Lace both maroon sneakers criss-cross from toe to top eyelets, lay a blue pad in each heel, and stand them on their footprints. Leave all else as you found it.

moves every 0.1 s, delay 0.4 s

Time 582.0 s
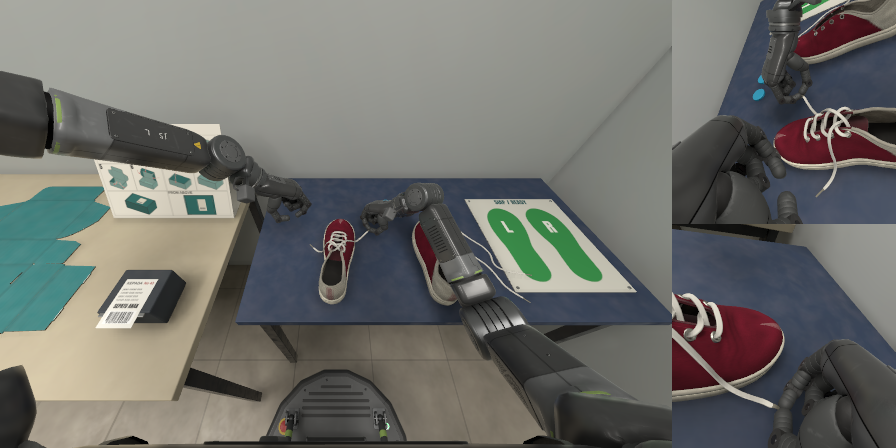C549 R528643364485598487433500575000t518539607i519552608m507545564r490542558l478541552e578615283 L473610347505600492413500451005t518468606i518439608m506456574r490460566l479461560e409517292 E500546

Rt500493500i499509500m500499508r500497505l500499504
Ri499509500m500500504r500499507
Rt500495500m500500502
Rm500500502l500500502
hold
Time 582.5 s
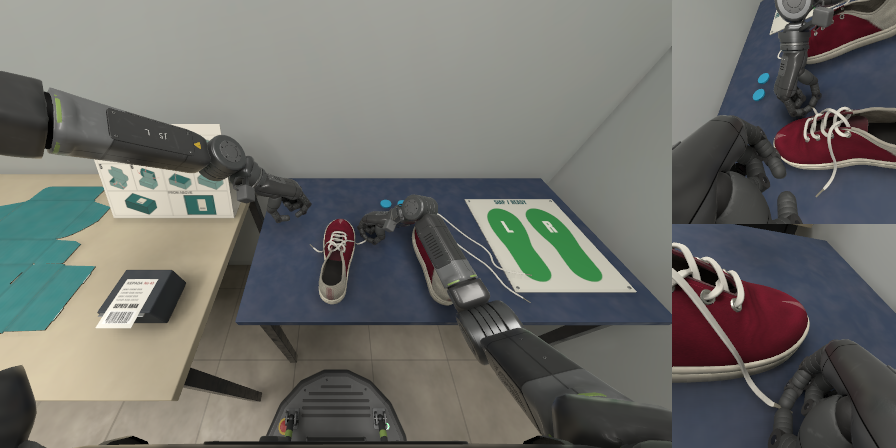C549 R527653362483597484430500571000t518539606i519553608m507544566r490541559l478541553e577617282 L473610347505600492413500451005t518468606i518439608m506456574r490460566l479461560e409517292 E500546

Rl500500502
Ri500499500m500500502
hold
hold
R500487499500498500500l501499501 L485498496497502499500e481512495
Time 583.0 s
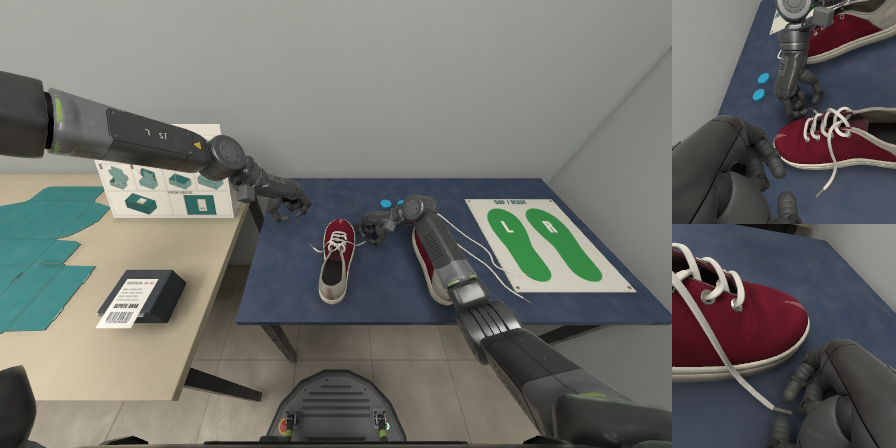C549 R527653362483597484430500571006t518532606i518562608m507544573r490540566l478540557e577617282 L473610347505600492413500451005t518468606i518439608m506456574r490460566l479461560e409517292 E500546

R500475498500495500500 L469498492494503497500e464524489
R499472499500489500500 L453497490492503496500e452531480
R499476499500484499500 L448497488491503496500e455535479
R501478499499482500500 L454497491492502496500e465530481
R504477497499482500500 L467498493494502497500e477523486
R513473491499486500500 L484499495e488513492
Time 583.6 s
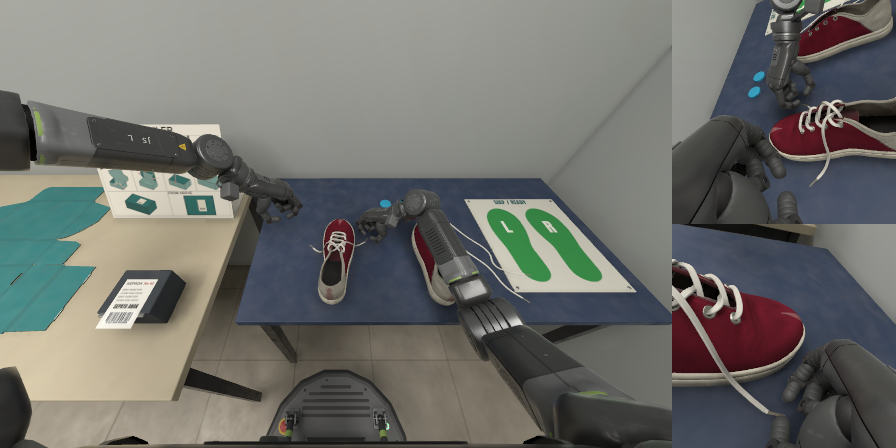C549 R527647362484597483427499568006t518532606i518561608m507544574r490540566l479539559e577615283 L465610345507599487411500454005t518468606i518439608m506456574r490460566l479461560e402521290 E500546

R522468484499490500500
R530464479 L502498498
R532464476499497501500
R532465475
R532465476
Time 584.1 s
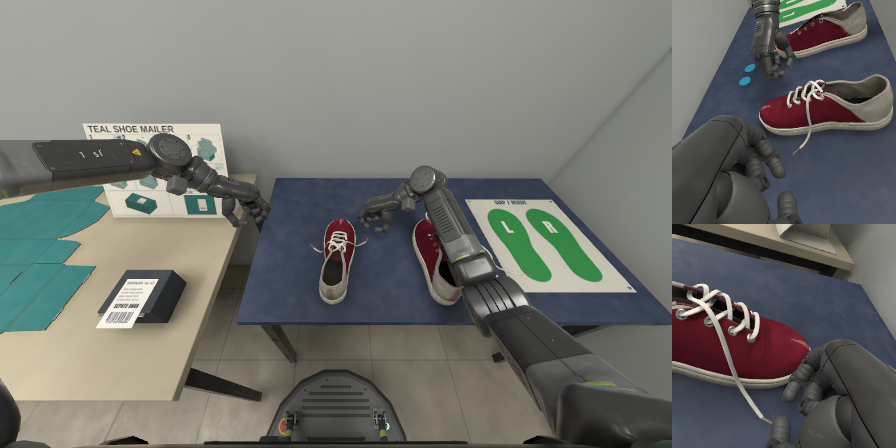C549 R530635360490597478411501545006t518532606i518561608m507544574r490540566l479539559e579608290 L449609341512597477410501457005t518468606i518439608m506456574r490460566l479461560e388534281 E500546

R531467477499499500500e531489492
R529469479e536483492
R522476483e532482493
R515483488499500501500e521487495
R507492493
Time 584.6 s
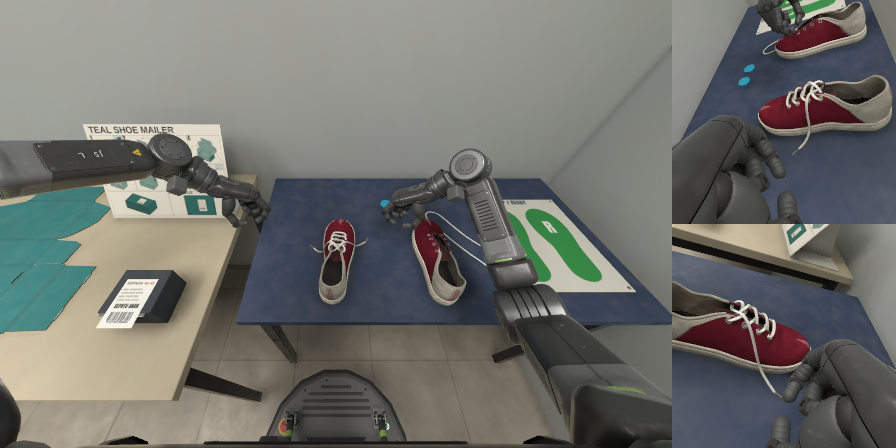C549 R546618349490597478409500542006t518532606i518561608m507544574r490540566l479539559e591606287 L449609341511597477410500457005t518468606i518439608m506456574r490460566l479461560e387534281 E500546

hold
hold
hold
L500499499 B500497500
R501499499 B500490500
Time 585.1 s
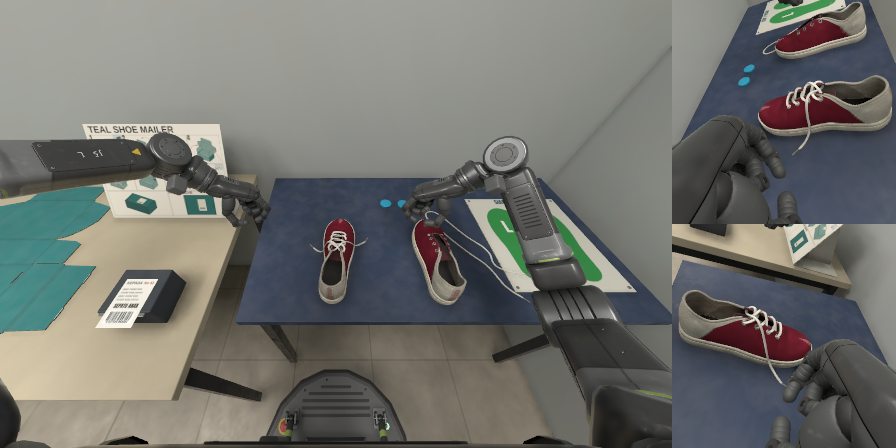C549 R554609343490597477409500541006t518532606i518561608m507544574r490540566l479539559e604600283 L449609341511597477410500457005t518468606i518439608m506456574r490460566l479461560e387534281 E500546

B500478500
B500466500
B500456499
B500449499
B500442499
B500438500
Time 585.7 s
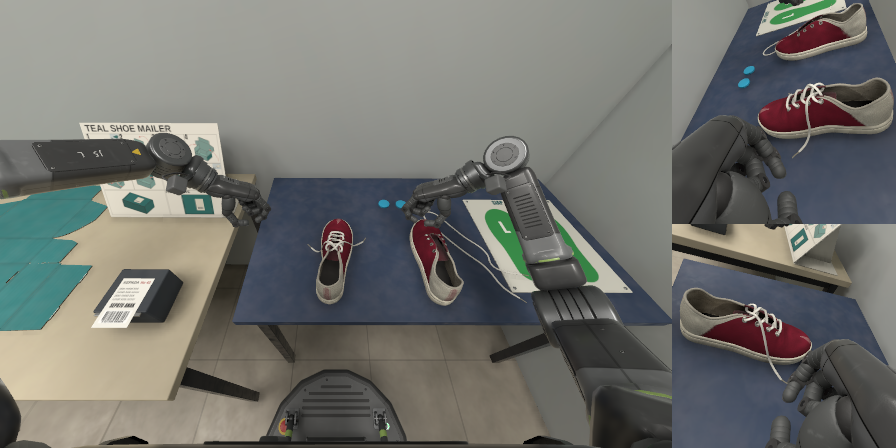C549 R555609343490597476409501541006t518532606i518561608m507544574r490540566l479539559e606599283 L450609341512597477410501457005t518468606i518439608m506456574r490460566l479461560e389534281 E500546

L500499499499500500500 B500437500
B500438500
B500441499
B500446499
B500454500
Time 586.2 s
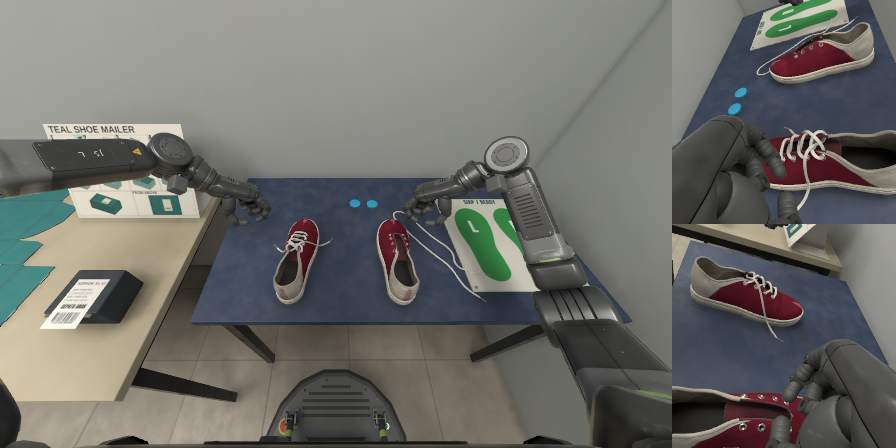C549 R554609343490597476409500541006t518532606i518561608m507544574r490540566l479539559e604600283 L449609341511597477410500457005t518468606i518439608m506456574r490460566l479461560e387534281 E500546

B500462500
B500472500
B500483500
hold
hold
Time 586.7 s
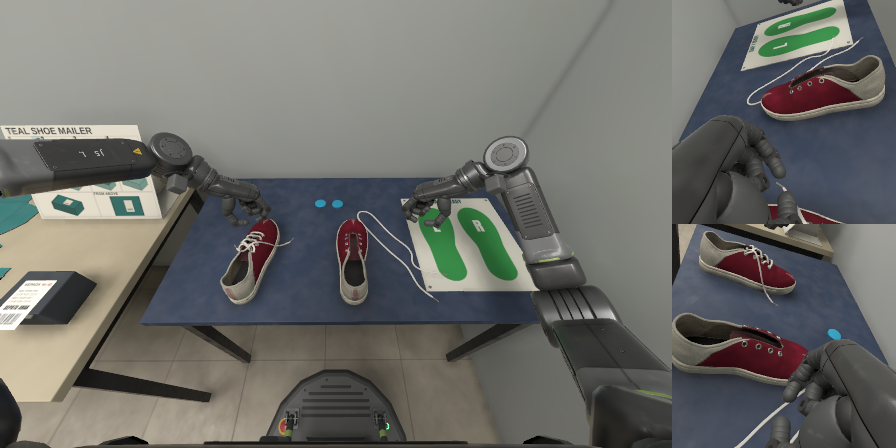C549 R553609343489597476409500541006t518532606i518561608m507544574r490540566l479539559e602600283 L448609341511597476410499457005t518468606i518439608m506456574r490460566l479461560e386534281 E500546

L508500496e502502503 B500500500
L523500492500501500500e504504506
L540500488e507507510
L548501487500501500500e511504513
L552502484499501499500e519498518
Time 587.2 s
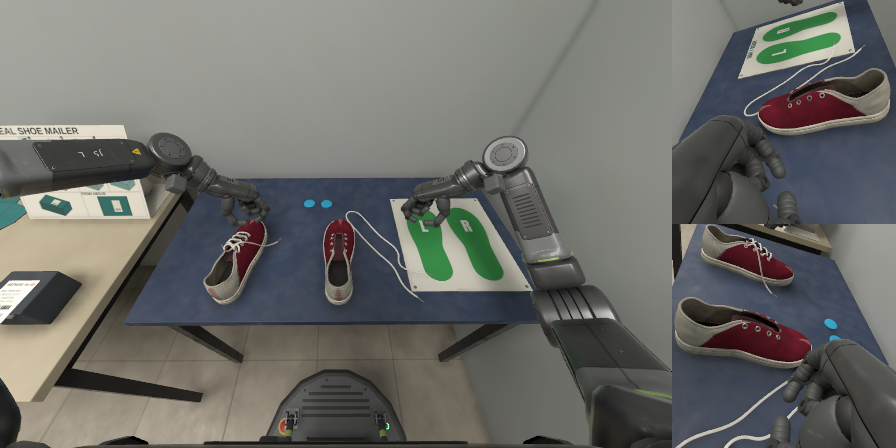C549 R553609343490597476409500541006t518532606i518561608m507544574r490540566l479539559e603600283 L448609341511597476410500457005t518468606i518439608m506456574r490460566l479461560e386534281 E500546

L553501484499502499500e524493520
L553502483e528492521
L554502484500501499500e532489521
L555502483499502499500e535489521
L554501484e541488521
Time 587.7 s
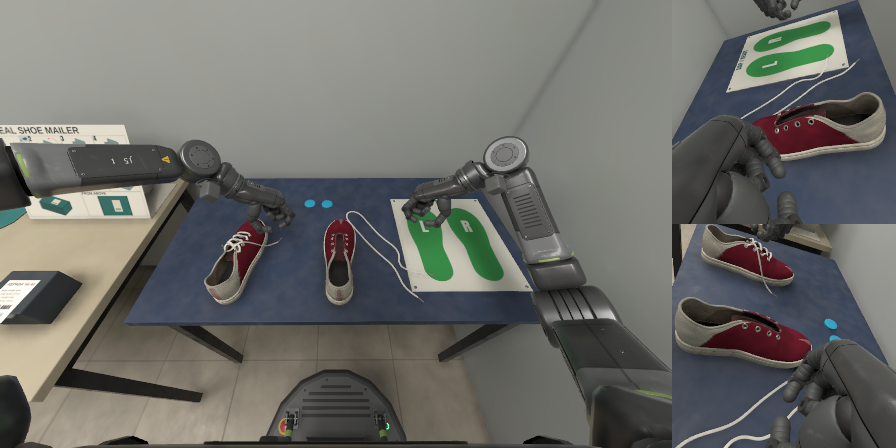C549 R554609343490597476409500541006t518532606i518561608m507544574r490540566l479539559e603600283 L467610336511596475409500458005t518468606i518439608m506456574r490460566l479461560e391535286 E500546

L553502483
L552502484500501499500
L553502483500502499500
L553502484
L554501484499501499500
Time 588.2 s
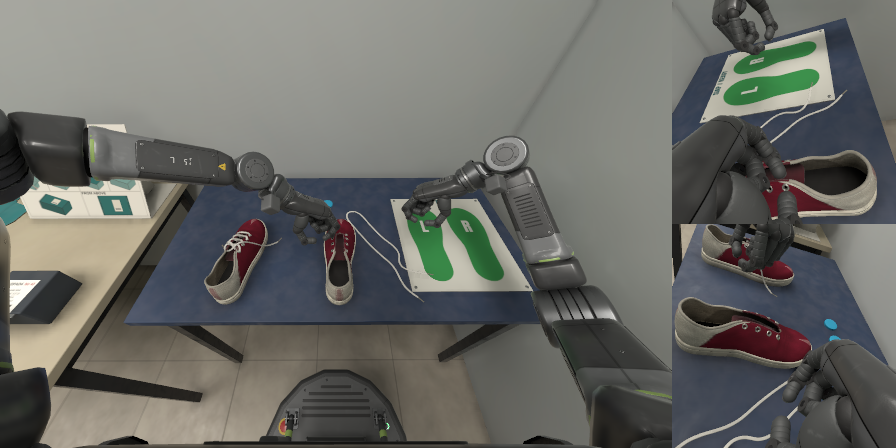C549 R554609343490597476409500541006t518532606i518561608m507544574r490540566l479539559e604599283 L495611329511596473408500461005t518468606i518439608m506456574r490460566l479461560e408530297 E500546

L553502484499501499500
L552505484499502499500
L550509484e547508505
L545520486e542520506
L538531488e538528506
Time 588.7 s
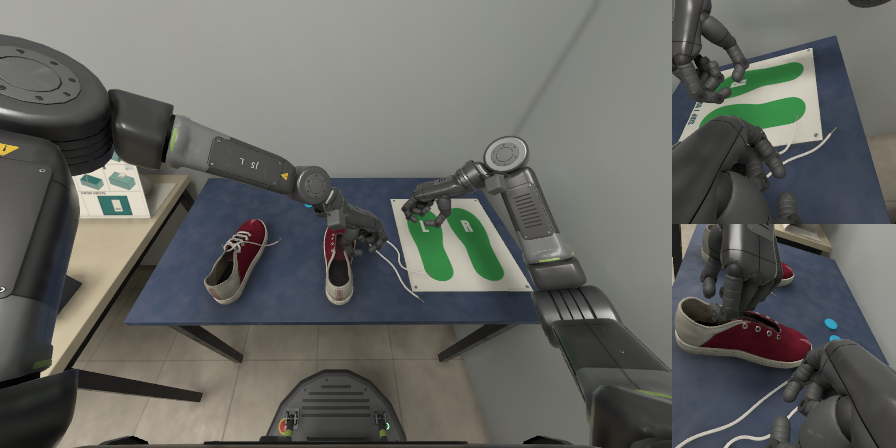C549 R554609343490597476409500541006t518532606i518561608m507544574r490540566l479539559e603599283 L522613322511595472407500463005t518468606i518439608m506456574r490460566l479461560e432525305 E500546

L531542489
L526545491
L524548492
L522545493
L517536494
